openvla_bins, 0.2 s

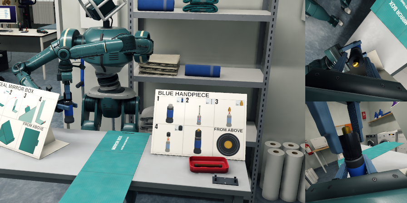R -407 27 1771, 83 18 -52, -55 26 -79, 42. L -424 -34 1762, -1 95 32, 30 31 -90, 52. Base. Camera 745, 1 -95 -32

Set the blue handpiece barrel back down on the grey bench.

128 128 128 128 128 128 73 127 128 128 128 128 128 27 128 128 128
